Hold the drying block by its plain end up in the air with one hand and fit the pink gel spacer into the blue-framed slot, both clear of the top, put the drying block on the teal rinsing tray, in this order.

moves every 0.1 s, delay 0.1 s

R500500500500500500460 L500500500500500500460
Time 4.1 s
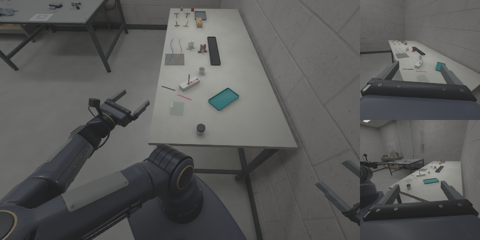C555 R606610282452507588588500548110e597547193 L457613356551509585586497449110e439566241

R498500503501499498460 L501502502498499503460
R494501507501499495460 L503505506496499507460
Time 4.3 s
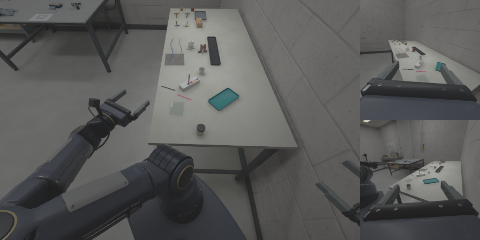C555 R606610282452507588588498548110e597548194 L457614356551511585586498449110e440565242

R490503512502498490500 L506509509493498511500
R486505516504497487460 L507511512491498515500
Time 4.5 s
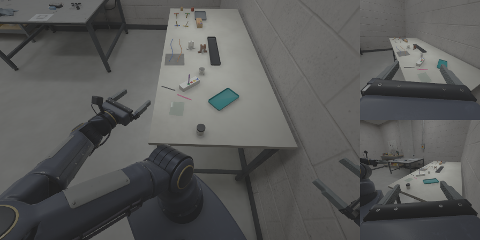C555 R604611284452509587587492549093e597547194 L458616358549519585587502450097e441562244

R484505519505496485460 L508512512490498516460
R484505520505495484460 L508512512489498516460
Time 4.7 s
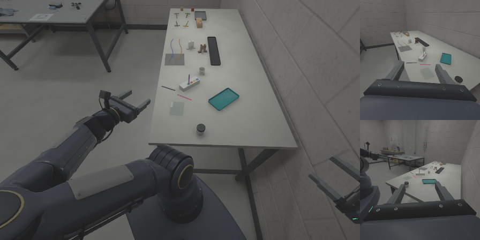C555 R600612288450511586584481551064e598548196 L460618361545531584587509451069e444556248

R484505520505495484466 L508512512489499517460
R485505520504495485500 L507512512489500517466
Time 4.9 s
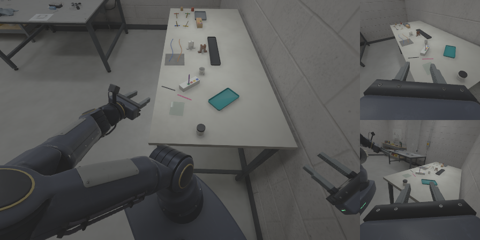C555 R597613293448514584579469553035e598548198 L462621364539543581585516451040e449549254

R484505520505495485500 L507512512489501516500
R484505519505495484500 L508512512489501516500
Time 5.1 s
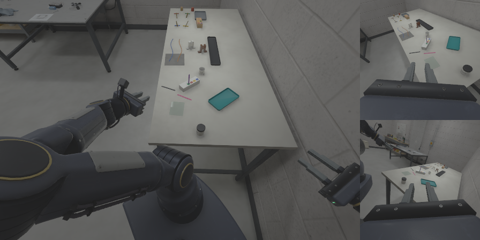C555 R593614297447517583572458555030e598548201 L463624366534554577583522448020e454543261

R484505519505495485500 L508511512489502516500
R484504519505494485500 L507511511489502515500
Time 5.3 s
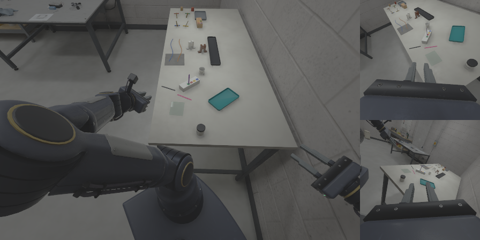C555 R590615302446520581565448556030e599548204 L465626369527565571579527445020e461538269

R484504519506494485500 L507511511488503515500
R484504519506494485500 L508511511488504515500
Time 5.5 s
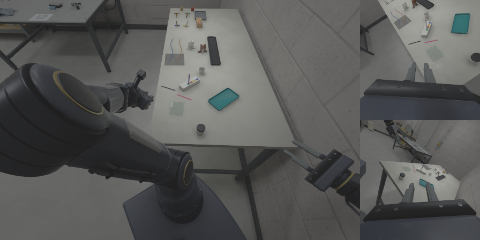C555 R586616306444523580556439556030e599549206 L467629372521573565575531441020e468534277

R484505519506494486500 L509511512488505515500
R484505519506494486500 L509511512488505514500
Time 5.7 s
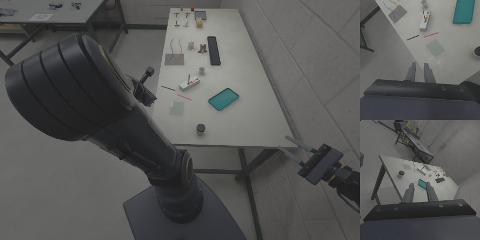C555 R583618310443525578546431556030e599550209 L469631374514581557569533435020e475531284

R484505519506493485500 L509511513488506514500
R483504519506493485500 L510511513488507514500
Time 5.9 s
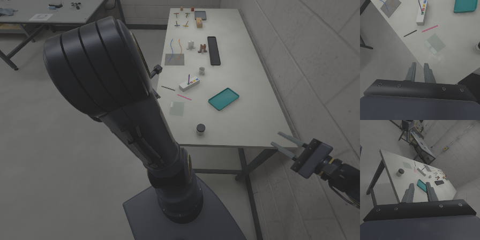C555 R580619314442528577536424555030e599550213 L470634377508587549563534430020e479531291

R483504519506493486500 L511511513488508513500
R484504518506492486500 L511511513488509513500
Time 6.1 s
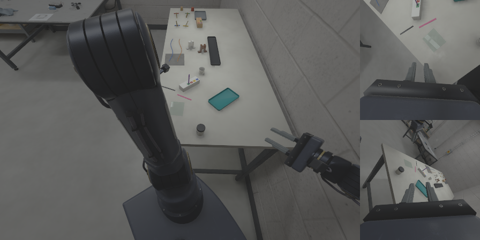C555 R576620319441531575524419553030e599551216 L473637380501592540555533423020e480531298

R483504518506492486500 L511511514488509512500
R484504518506492487500 L511511516488509512500
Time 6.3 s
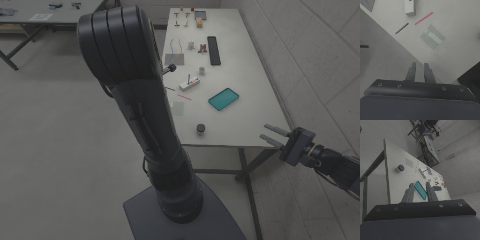C555 R573621323440534572512414550030e599552220 L475639383495595532546530417020e479533305

R484505518506492487500 L511512517488511512500
R484505518507492487500 L512512517489512511500
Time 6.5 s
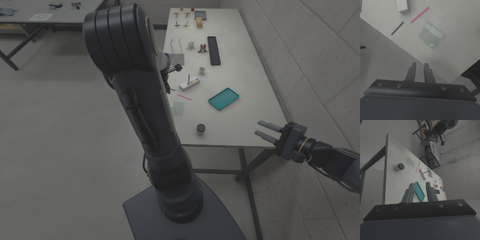C555 R569622327439536570501412547030e598553224 L478642387489597523537526411020e477536313

R484504518507492487500 L513512518489513509500
R484504518507491487500 L515513519489514509500
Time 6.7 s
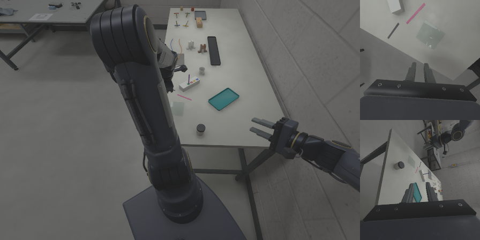C555 R566623331438539568489410542030e598554228 L481645391484597517527520406020e476539321

R484504519507491487500 L516514521490515508500
R484505518507491488500 L517515522492516507500
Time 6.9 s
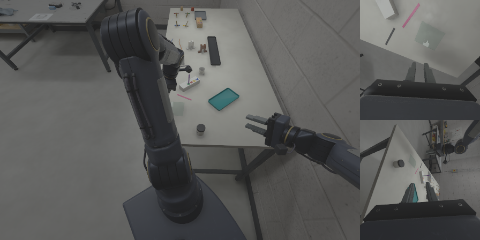C555 R563624336437541566478409536030e596555232 L484648396479597511515514402020e476544329

R484504518507490488500 L518516523493517506500
R484504518507490488500e488504522 L518517524494518505500
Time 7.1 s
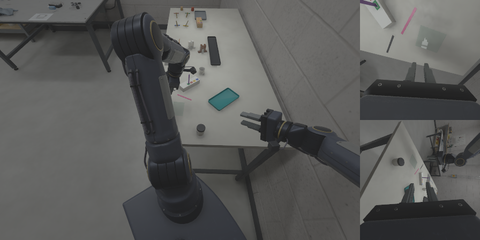C555 R559626340436544564467410529030e595557237 L488652401476597508502509400020e478549337

R484504518507491488500 L517517525495518504500
R483504518507490488500 L518519526496519504500
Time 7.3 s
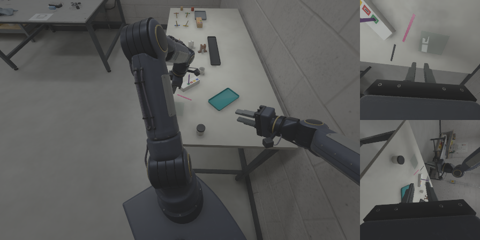C555 R555627344436546561457412522030e592558242 L492656407474596507488504401020e480555344

R485504517507490488500 L518521524498519503500
R485504517507490489500 L517523523499520503500
